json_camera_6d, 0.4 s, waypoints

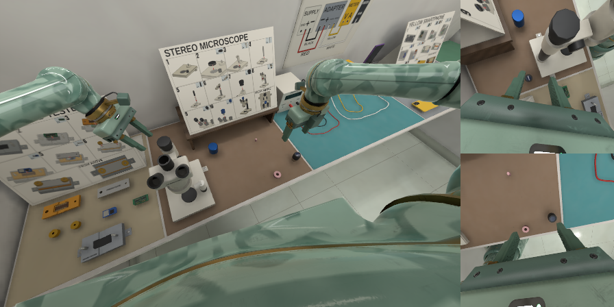R 231 -70 544, 0 52 85, 91 -35 21, 77. L -284 -43 509, 44 51 74, -14 85 -51, 48. Base. Camera 604, 0 -52 -85
{"right": {"position": [0.231, -0.070, 0.544], "rotation": [-0.407, -0.778, 0.479, 0.914, -0.347, 0.212], "gripper": 0.077}, "left": {"position": [-0.284, -0.043, 0.509], "rotation": [0.889, -0.121, -0.441, -0.136, 0.851, -0.508], "gripper": 0.048}, "base": [0.000, 0.000, 0.000]}

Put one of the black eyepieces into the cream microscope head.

{"right": {"position": [0.231, -0.070, 0.544], "rotation": [-0.406, -0.778, 0.480, 0.914, -0.347, 0.211], "gripper": 0.077}, "left": {"position": [-0.291, -0.024, 0.564], "rotation": [0.767, -0.583, -0.269, 0.432, 0.778, -0.456], "gripper": 0.048}, "base": [0.000, 0.000, 0.000]}
